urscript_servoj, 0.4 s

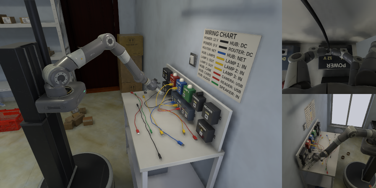R joints -45 62 -11 85 56 -23 -104, 758 419 43, 77 17 -61, -17 98 5, 12, tips 0 -19 158, 30 125 157, 0 16 159, -30 124 158. Torso joints 780. Camera 507 -860 671, 4 89 -45, 100 -4 -1
servoj([-0.7868, 1.0825, -0.1898, 1.4783, 0.9785, -0.3950, -1.8144])
rq_move(235)
set_thumb([0.000, -0.019, 0.158])
set_index([0.030, 0.125, 0.157])
set_middle([0.000, 0.016, 0.159])
set_ring([-0.030, 0.124, 0.158])
set_torso([0.780])

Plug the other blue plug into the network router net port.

servoj([-0.7943, 1.0509, -0.1959, 1.5092, 0.9804, -0.3824, -1.8201])
rq_move(216)
set_thumb([0.000, -0.025, 0.159])
set_middle([0.000, 0.022, 0.160])
set_ring([-0.030, 0.125, 0.156])
